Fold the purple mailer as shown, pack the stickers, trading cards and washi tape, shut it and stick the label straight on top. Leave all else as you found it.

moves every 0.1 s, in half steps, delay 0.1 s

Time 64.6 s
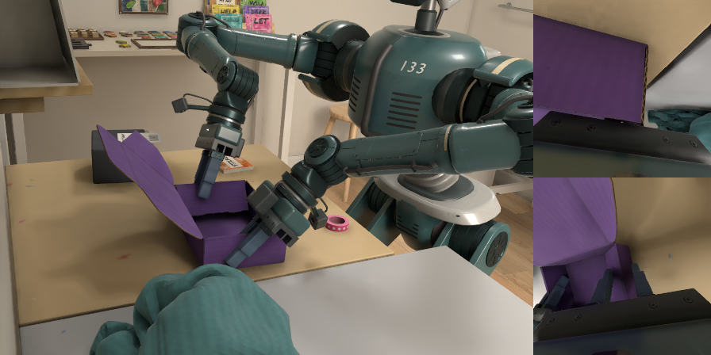C522 R476608483468587463464525590033e463550572 L493614439434571474537500407006e586548414

R500534500528504529500
R498524500525502525500
R498512502519500522489
R497502506510500517500
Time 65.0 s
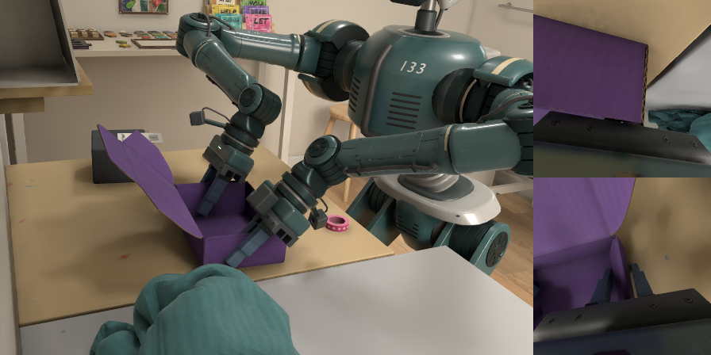C522 R476612483453585477463504593033e465549560 L493613439434571474536500407006e587548414

R497498508502500512470 L500506500
R495496511498502512500
R495496511496500515500
hold
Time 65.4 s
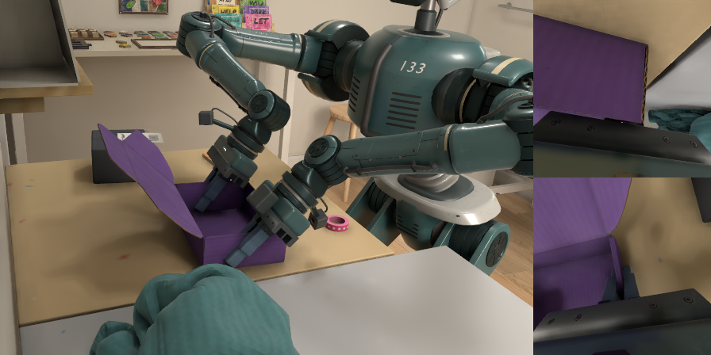C522 R475612485444580478464500593007e466548557 L492613440434570474536500407006e587548414

hold
R498500500
R498500500499500504500
L500508498500498500500
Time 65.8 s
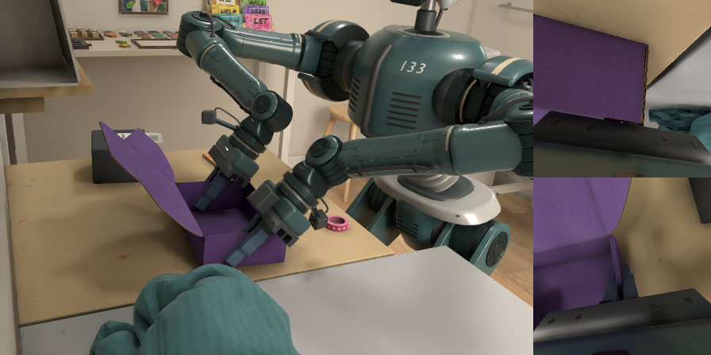C522 R475612485443579478464500593006e466548557 L492613440433570474536500407006e587548414

hold
hold
R500502502496500517509 L504508499500498500508
R500508502491500527500 L506510501
R502526502493500523500 L506528503
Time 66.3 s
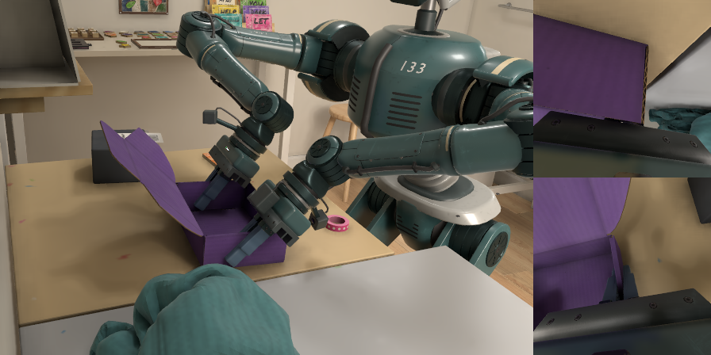C522 R475611485438575476464500593007e467548555 L493613440433569474536500407007e587548414

R502542502 L504542499
R504546503 L504546499
R504538503501498504490 L506540501500498502490
R504516503504498497500 L504520499505498493500
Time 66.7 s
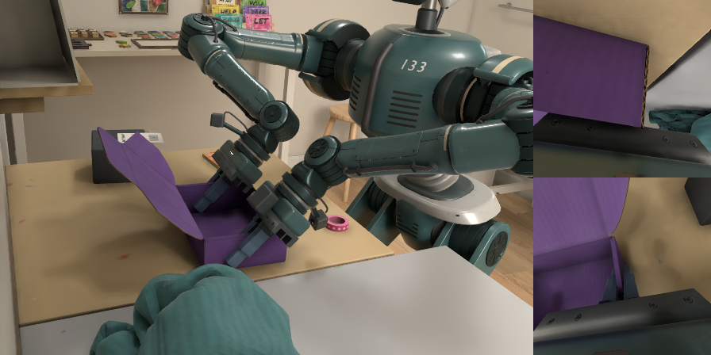C522 R475612485435572474464501593007e467549555 L493614440434571474536499407007e586548414

R504496501507498491500 L506500501508498485500
R506490499505494491500 L516494502506494487500
R508490497501486496500 L527492505503486492500
R509496495500478500500 L543496508500478498500e500488502
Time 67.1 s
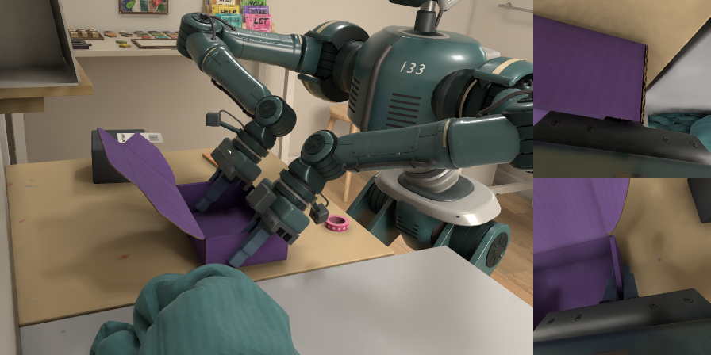C522 R476612485440577476463500593006e466548557 L494614440439576476537500407006e586546414

R513498492500472502500 L556500513500472498500
R517500492500470500500 L563500516500470498500
R519500489500470500500 L561502516502470498500
R515502492500474500500 L550502514502474500500
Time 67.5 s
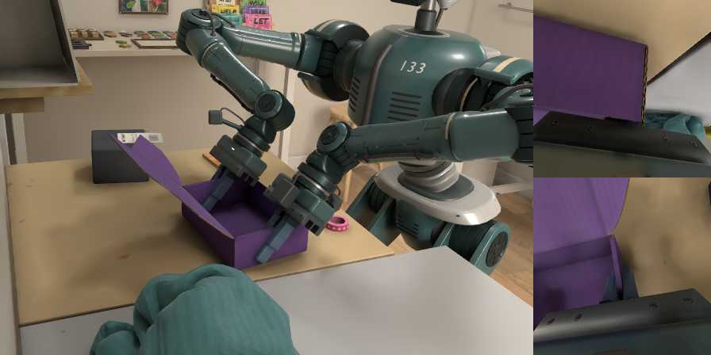C522 R478611484446577466446500584006e465547560 L505613443446576465554500416006e587544414

R511500492498482500518 L536500511500480500518
R506498497498490500500 L519498506500490498500
R502490498500496500500 L506494503
R500466498505500495500 L502468500505500493500
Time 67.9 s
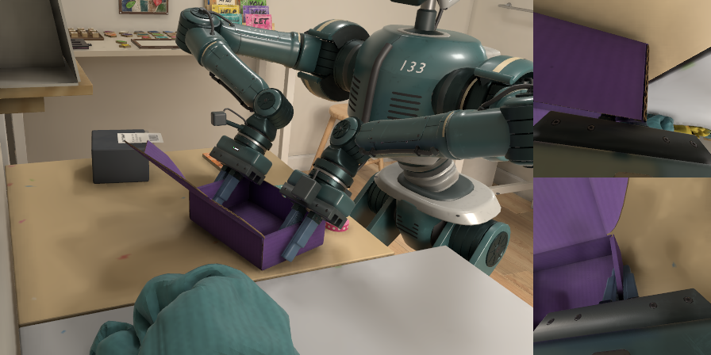C522 R481611482452577458435500576006e465546563 L513613445452577458566500425024e586544415

R500440498511500489500 L500440500510500487500
R498426500514500482500 L500426500514500482500
R500426500514502480500 L502428500518498482500
R502436502503512477500 L508444487521490487500
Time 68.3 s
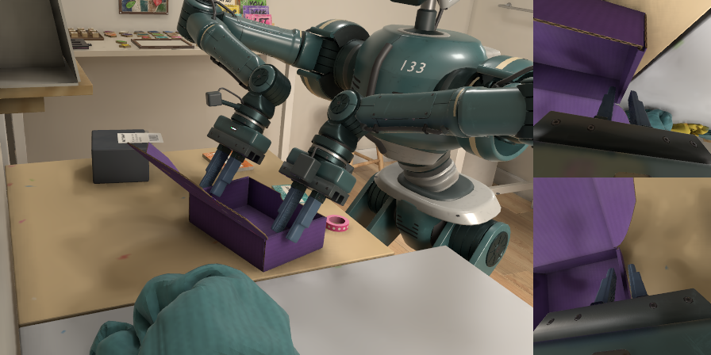C522 R481599482459584465435500576024e466538566 L513600445459584464566500425024e590536416

R503448508491522475500 L517464474522480495540
R495466525485526476500 L523480461520472497540e543496492
R489482542483526476540 L528488452520470497540
R487496552485528476540 L530490450518472498540
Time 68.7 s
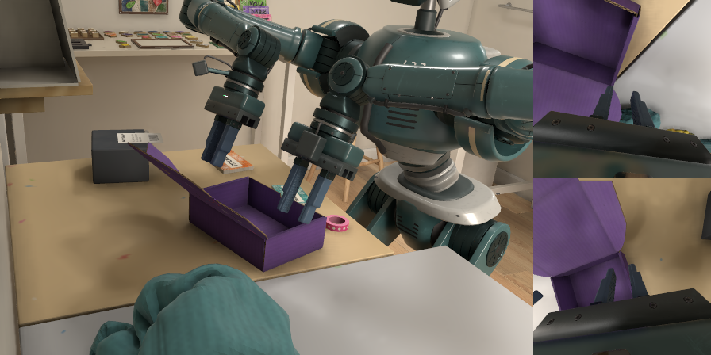C522 R480589486469588465448515584025e465538576 L517593439468590472577508436041e599535414

R485502554486528474540 L531490447518472498538
R485508554486528474540e503520580 L532488449518470498500
R485510556488528473540 L530486454518470496500
R487512558490526473540 L525486460516470496500
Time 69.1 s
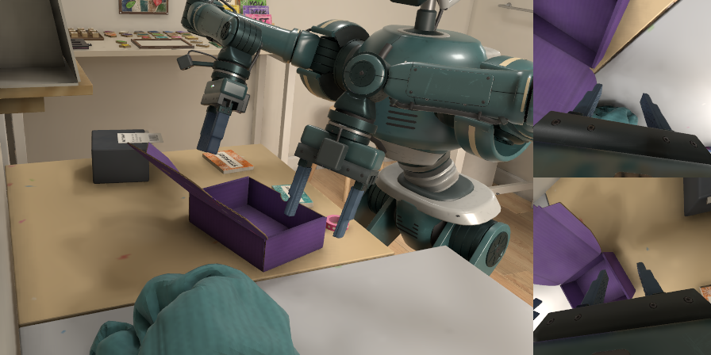C522 R477589496478589461467531589056e465542589 L523591430474594478587513453072e607538413

R489514558490526473535 L520488467513472494500
R489516558490528473500 L512494482510482497500
R489516558490528473500
R492518560492528473500
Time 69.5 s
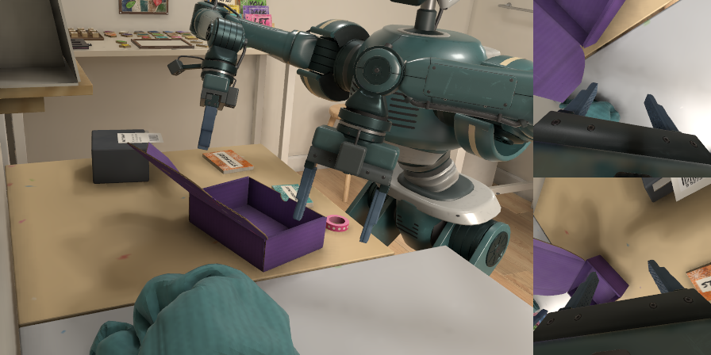C522 R474592510489590457496543590097e469549610 L528588423480597484595515472083e611539412

R494518559494528473500 L500500500
R498520559496526472500
R500520559496526472500
R500518559496528472500
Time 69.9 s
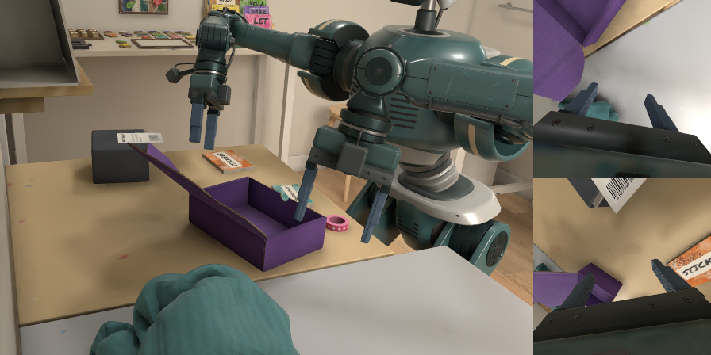C522 R473596521497589455520545587100e475553621 L528588423480597484595515472083e611539412

R502518558496528472500
R506520558498526470500
R510520557500526470500
R513518553500526470500
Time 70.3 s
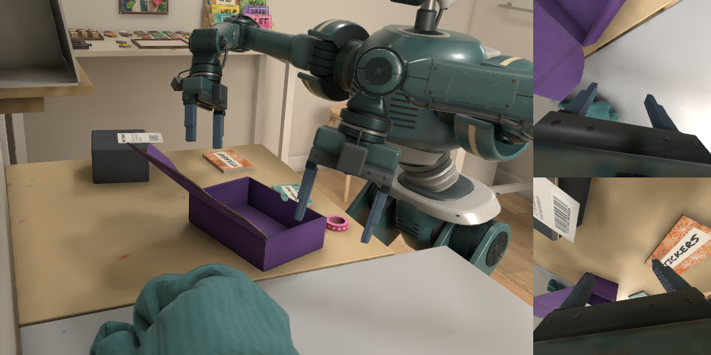C522 R474601535508588452549538578100e487558636 L528588423480597484595515472083e611539412

R515516551500526470500
R516516546502526471500
R518514542502526471500
R519512538504524469500
